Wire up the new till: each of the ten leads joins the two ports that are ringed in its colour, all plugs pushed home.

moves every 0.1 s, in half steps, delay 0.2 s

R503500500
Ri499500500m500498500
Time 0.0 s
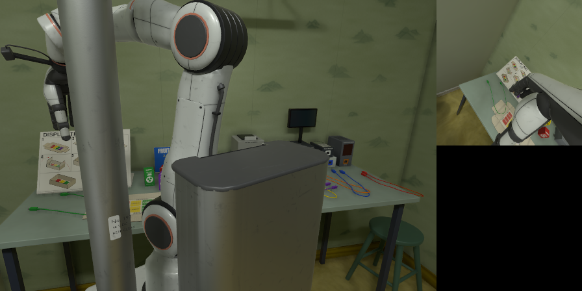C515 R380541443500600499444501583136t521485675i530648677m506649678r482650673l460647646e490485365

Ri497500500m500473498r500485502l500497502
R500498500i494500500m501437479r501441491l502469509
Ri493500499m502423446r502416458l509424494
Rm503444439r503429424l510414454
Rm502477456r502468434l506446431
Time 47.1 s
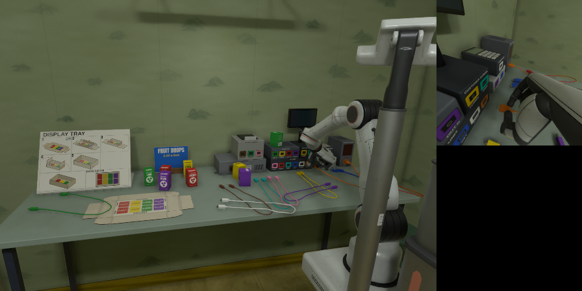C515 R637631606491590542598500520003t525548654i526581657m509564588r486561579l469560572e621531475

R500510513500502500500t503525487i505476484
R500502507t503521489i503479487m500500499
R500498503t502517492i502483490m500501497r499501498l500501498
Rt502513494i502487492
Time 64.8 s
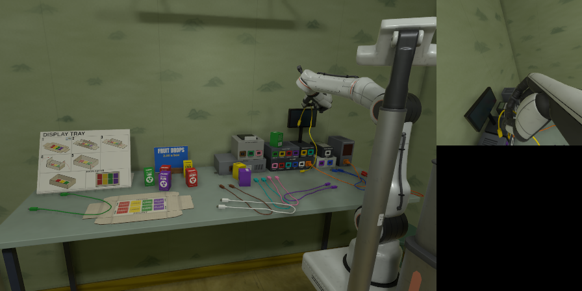C515 R616540599489562578598494519000t525556655i527575658m510564589r486561579l469559572e624523443

R504416499517500499500i501494496
R502414496516500501500t500507497i501493496
R502414496516500501500t500508496i501492495
R505416496516500501500t500509495i502491494
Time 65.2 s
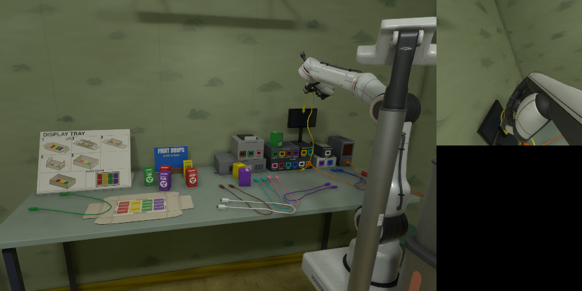C515 R617524600489554583598492518000t525556655i527575658m510564589r486561579l469559572e624523443

R504418495516500501500t500510495i502490494
R504420495516500501500t500511494i502489493
R504426495516500501500
R504438495513500500500
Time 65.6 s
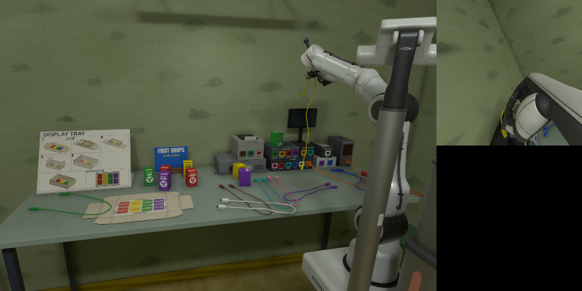C515 R617503600489544589598491517000t525556655i526574657m510564589r486561579l469559572e623523444

R502452496510500500500
R503466498
R503482498504500502500
hold
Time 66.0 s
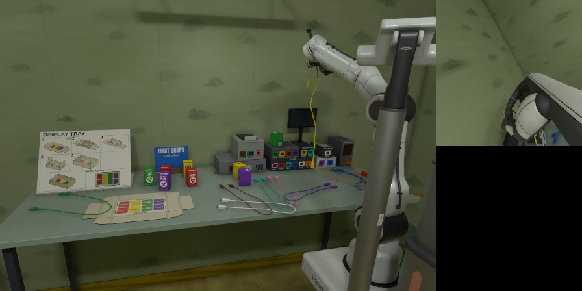C515 R618490600489537592598489516000t525556655i526574657m510564589r486561579l469559572e622523446

hold
R502498499502500499500
hold
hold
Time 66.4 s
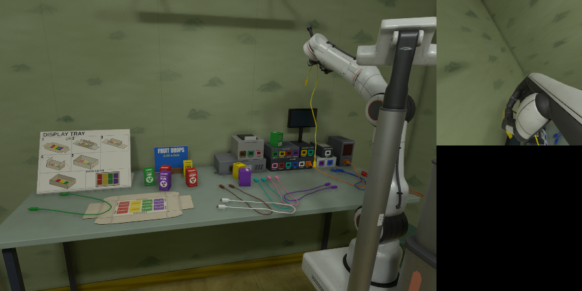C515 R618489600489536593598490516000t525556655i526574657m510564589r486561579l469559572e622523447

hold
hold
hold
hold
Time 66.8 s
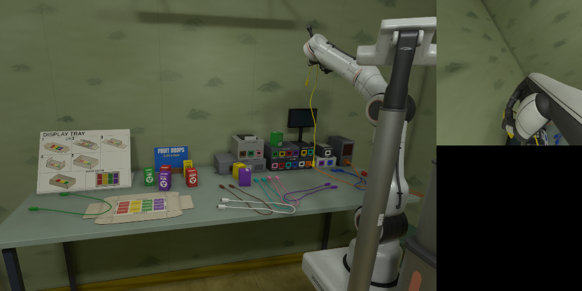C515 R618489600489536593598489516000t525556655i526574657m510564589r486561579l469559572e622523446

hold
hold
hold
hold
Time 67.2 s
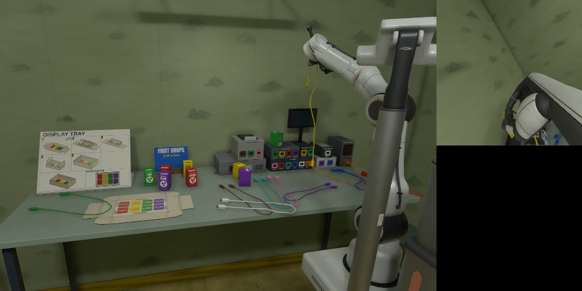C515 R618489600489536593598489516000t525556655i526574657m510564589r486561579l469559572e622523446

hold
hold
hold
hold
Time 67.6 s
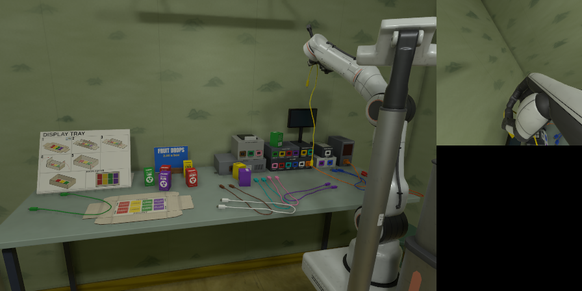C515 R618489600489536593598489516000t525556655i526574657m510564589r486561579l469559572e622523446

hold
hold
hold
hold
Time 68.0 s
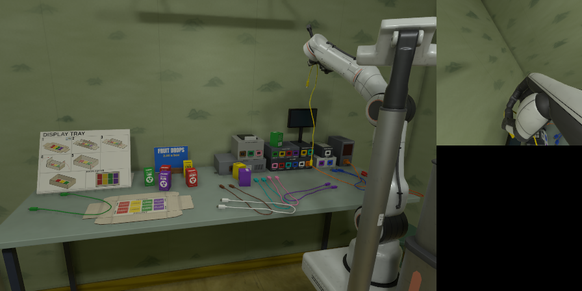C515 R618489600489536593598489516000t525556655i526574657m510564589r486561579l469559572e622523446

hold
hold
hold
hold
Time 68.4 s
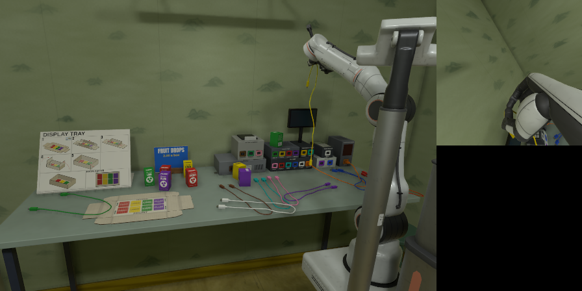C515 R618489600489536593598489516000t525556655i526574657m510564589r486561579l469559572e622523446

hold
hold
hold
hold
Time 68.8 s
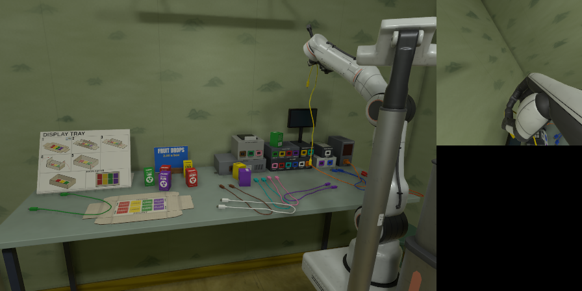C515 R618489600489536593598489516000t525556655i526574657m510564589r486561579l469559572e622523446

hold
hold
hold
hold
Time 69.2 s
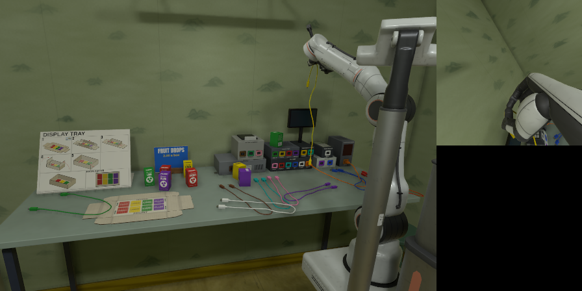C515 R618489600489536593598489516000t525556655i526574657m510564589r486561579l469559572e622523446

hold
hold
hold
hold
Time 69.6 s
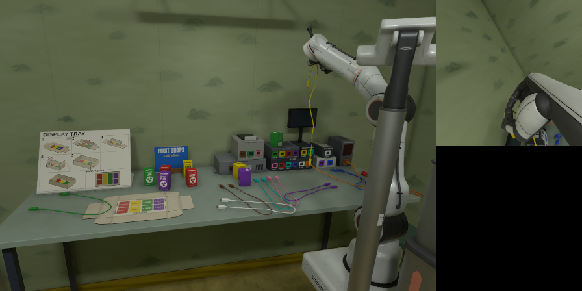C515 R618489600489536593598489516000t525556655i526574657m510564589r486561579l469559572e622523446

hold
hold
hold
hold
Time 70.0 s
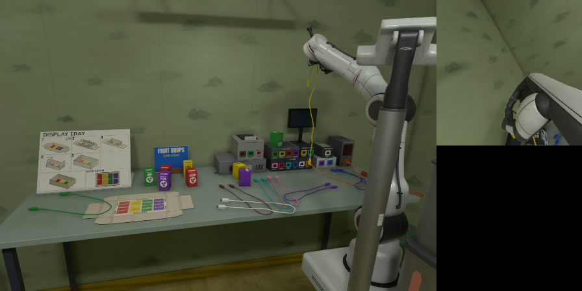C515 R618489600489536593598489516000t525556655i526574657m510564589r486561579l469559572e622523446

hold
hold
hold
hold
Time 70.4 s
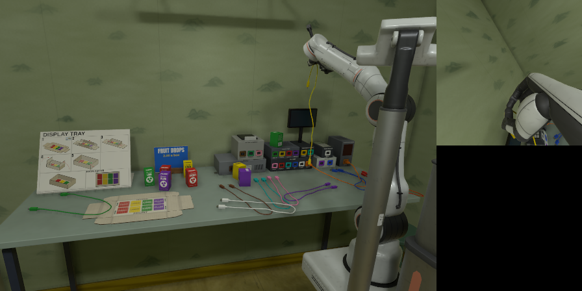C515 R618489600489536593598489516000t525556655i526574657m510564589r486561579l469559572e622523446

R492498476493496500500
R484498452484492499500
R477494427477488500500
R473498418472486499500
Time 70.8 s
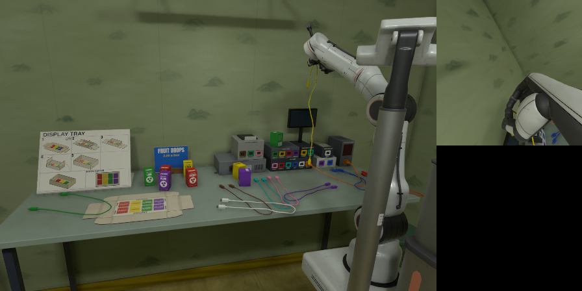C515 R616489597487539591598490518000t525556655i526574657m510564589r486561579l469559572e623523446

R467496410469486499500
R467498410469486499500
R467500410469484499500
R467500410469484499500
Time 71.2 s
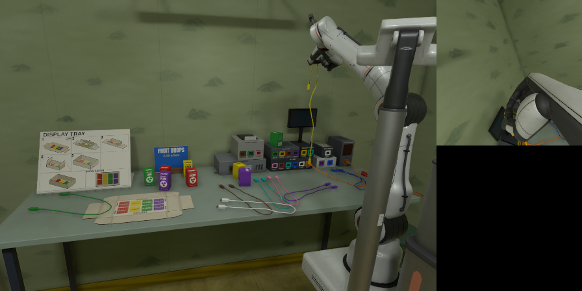C515 R609489578480556580596494529000t525556655i526574657m510564589r486561579l469559572e625522439

R467502410473486498500
R465506411476486495500
R464508409480488493500
R465508408481488495500
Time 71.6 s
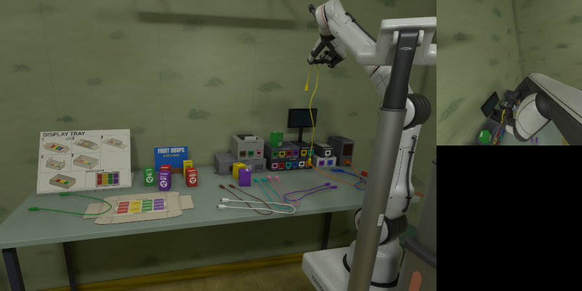C515 R603490560474569567593498538000t525556655i526574657m510564589r486561579l469559572e626522436

R464508409481488495500
R470510415481490492500
R483530428477494490500
R503550445473498491500
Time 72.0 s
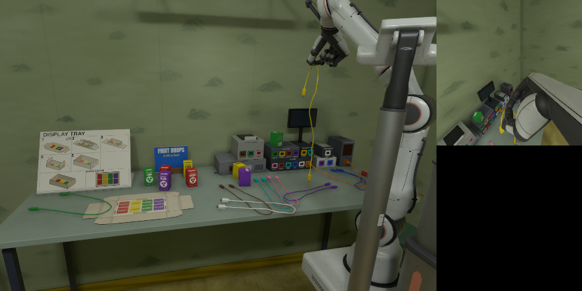C515 R594492537473579555589498546000t525556655i526574657m510564589r486561579l469559572e629523433

R528566474473504491500
R546576498473510488500
R557580509474512489500
R561578511477514490500
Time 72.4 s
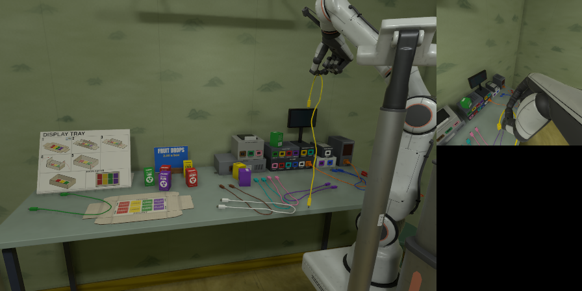C515 R595502527478588543589499547000t525556655i526574657m510564589r486561579l469559572e633523430

R567574509480514490500
R570570510481512492500
R571570511484512492500
R573570510484514492500
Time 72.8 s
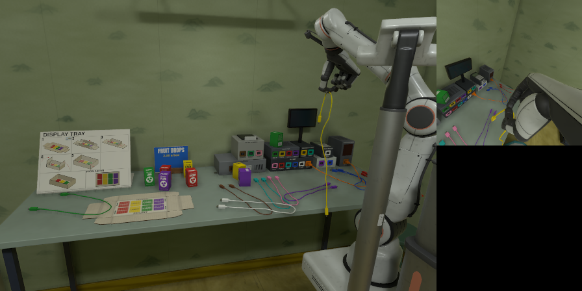C515 R610521528488595528593501538000t525556655i526574657m510564589r486561579l469559572e634524425

R570570510484514492500
R570570510484512492500
R571570511487512492500
R572570513487512492500
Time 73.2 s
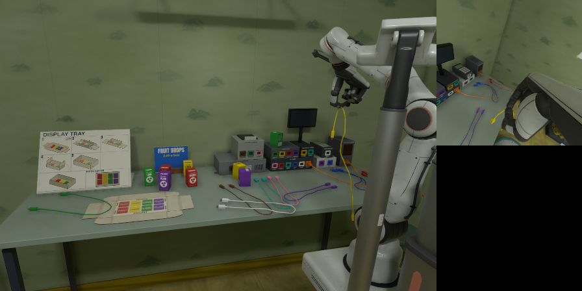C515 R626537530494598517596501530000t525556655i526574657m510564589r486561579l469559572e632524420

R571572511488514494500
R570572512488514494500
R571570511489512496500
R570570512489510496500
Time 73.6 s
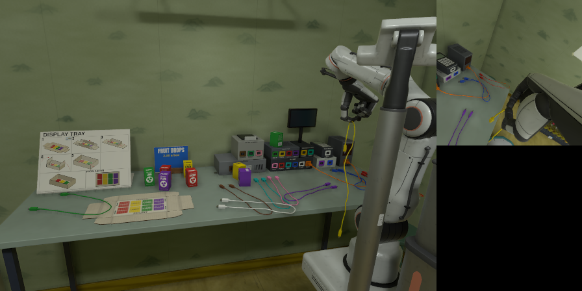C515 R641552531497600507598501521000t525556655i526574657m510564589r486561579l469559572e629524419

R572572513494508495500
R570572512498506497500
R571572511500504497500
R571570511
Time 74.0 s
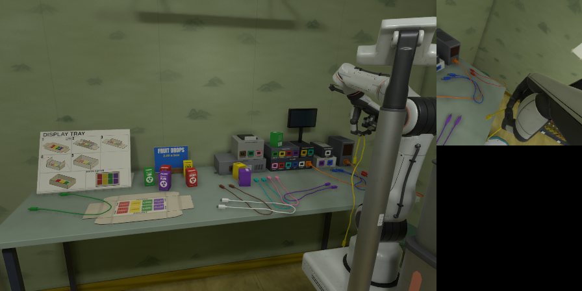C515 R654566533499600500599501515000t525556655i526574657m510564589r486561579l469559572e626524422

R571570511503502498500
R571570511505502496500
R572572513508502497500
R571572514509500498500
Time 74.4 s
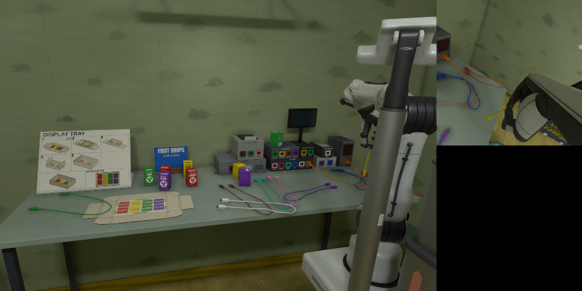C515 R669581536499600500599501514000t525556655i526574657m510564589r486561579l469559572e624524424

R570572512512498499500
R570572512514496499500
R571570514516496498500
R571568514514496499500
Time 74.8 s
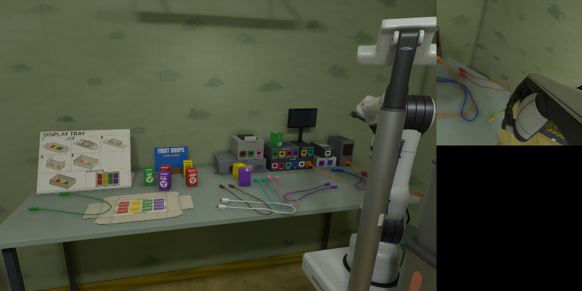C515 R686599539498600506599501515000t525556655i526574657m510564589r486561579l469559572e622523427

R572572513514498499500
R570572512516498498500
R571572514517498499500
R572570513517498499500
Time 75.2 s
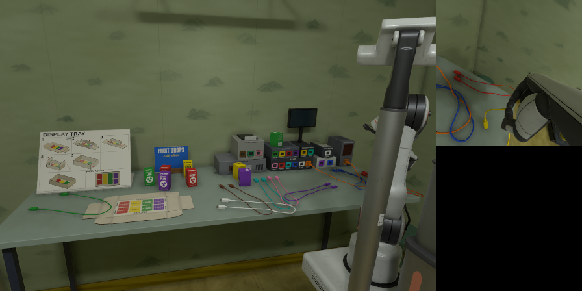C515 R701615543496599515598501518000t525556655i526574657m510564589r486561579l469559572e624523434

R572568513516498501500
R566564510516498501500
R558554511514500499500
R547544509512500499500
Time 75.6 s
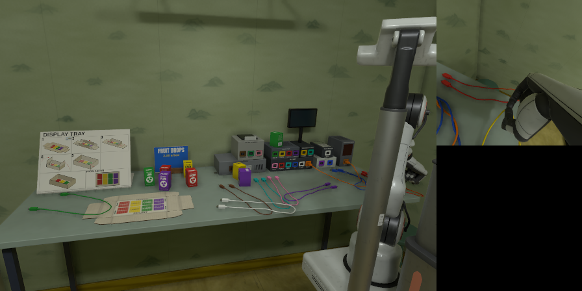C515 R716630546493596526598502521000t525556655i526574657m510564589r486561579l469559572e630523444

R538534507509500498500
R527524502506500498500
R516510501
hold
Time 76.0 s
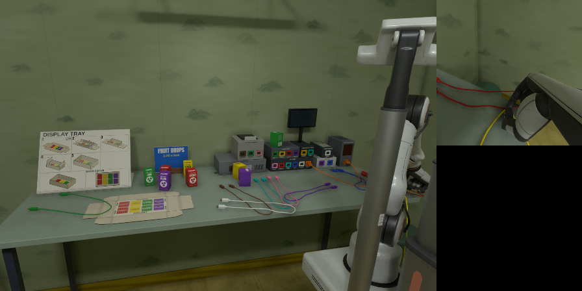C515 R726639549492594532598501521000t525556655i526575657m510564589r486561579l469559572e639525451

R502498499t500509496i502490495
Rt500506497i501493496m500501499
Rt500505498i501494497
hold
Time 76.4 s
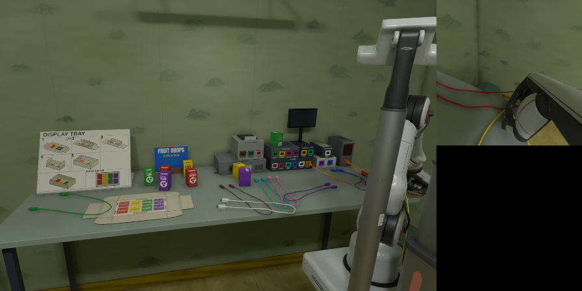C515 R727640549493594533598500521000t525556655i526575657m510564589r486561579l469559572e640525452

hold
hold
Rm500499501
hold
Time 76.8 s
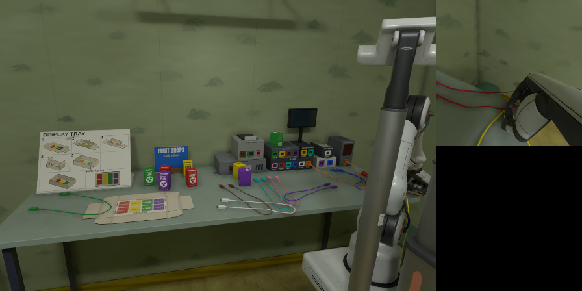C515 R727640549493594533598500521000t525556655i526575658m510565588r486561579l469559572e640525452

hold
hold
hold
hold
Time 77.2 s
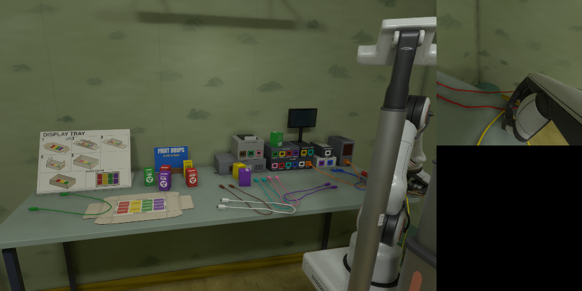C515 R727640549493594533598500521000t525556655i526575658m510564589r486561579l469559572e640525452

hold
hold
hold
hold
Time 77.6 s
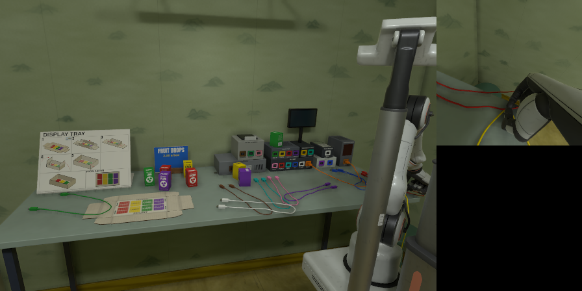C515 R727640549493594533598500521000t525556655i526575658m510564589r486561579l469559572e640525452

hold
hold
hold
hold
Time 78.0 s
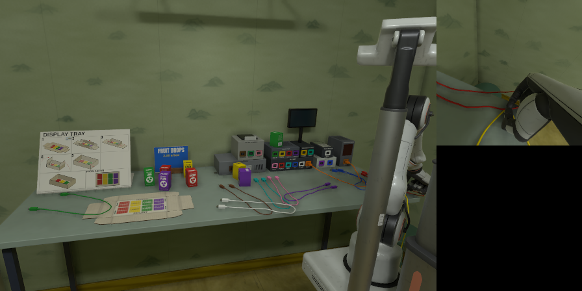C515 R727640549493594533598500521000t525556655i526575658m510564589r486561579l469559572e640525452

hold
hold
hold
hold
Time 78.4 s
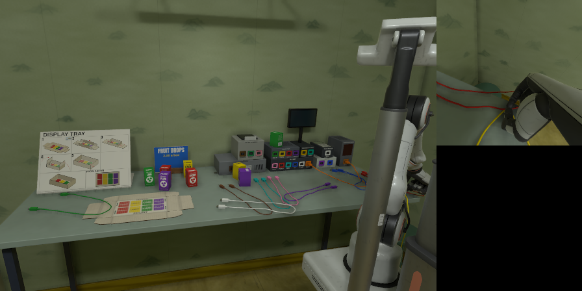C515 R727640549493594533598500521000t525556655i526575658m510564589r486561579l469559572e640525452

hold
hold
R483480501
R466458501
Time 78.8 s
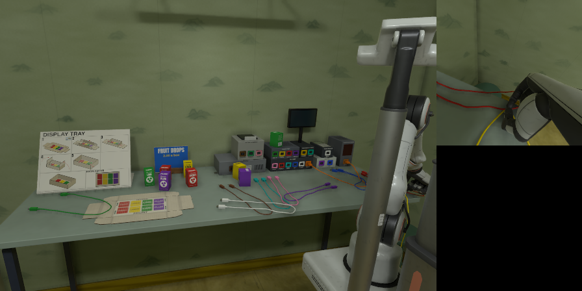C515 R727640549493594533598500521000t525556655i526575658m510564589r486561579l469559572e640525452

R450436503t500506497
R440426503t500507497i501493496
R432418504t500508496i502492495
R431418505t500509495i502491494
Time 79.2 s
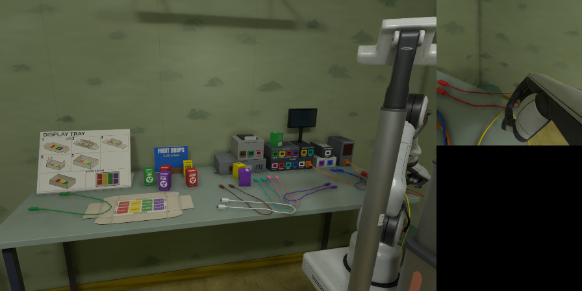C515 R719630549493594533598499521000t525556655i526575658m510564589r486561579l469559572e634523447

R428420507500500503500t500510495i502490494
R426422509t500511494i502489493
R424422510
R424424510
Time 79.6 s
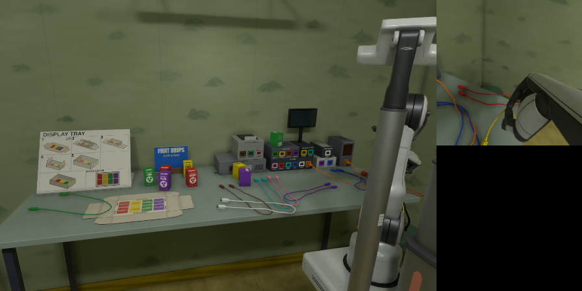C515 R706615550494594534598499520000t525556655i526574657m510564589r486561579l469559572e624522435

R423426511
R423424511
R423424511
R424424510
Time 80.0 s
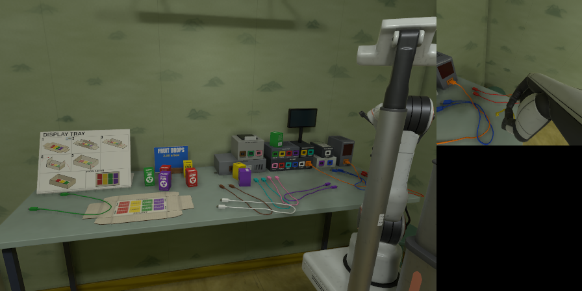C515 R690598552494594534598499520000t525556655i526574657m510564589r486561579l469559572e620523426

R426424511
R423424511
R423426511500498503500i502489494
R424426510
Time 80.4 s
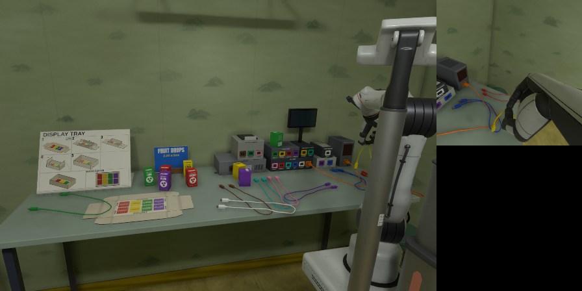C515 R672580554494594534598499520000t525556655i526574657m510564589r486561579l469559572e621524420

R423428508502498503500
R422428507
R421430505502498503500
R421430505502498503500
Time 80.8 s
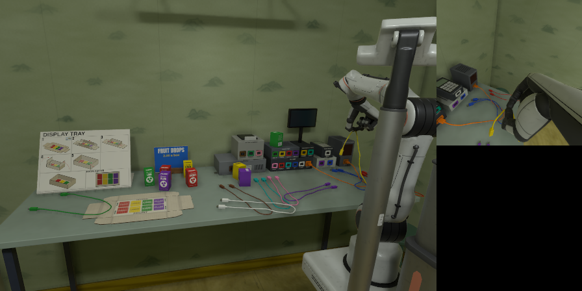C515 R655564556494593535598499520000t525556655i526574657m510564589r486561579l469559572e625524420

R419430506502498503500
R420430508502498503500
R420430508502498503500
R422428507505498504500
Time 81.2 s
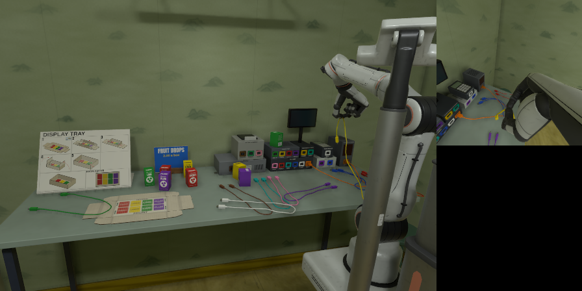C515 R638549557493593537598499520000t525556655i526574657m510564589r486561579l469559572e627523424

R421430505505496504500
R424430505508496504500
R422428507511494504500
R424430505512492506500
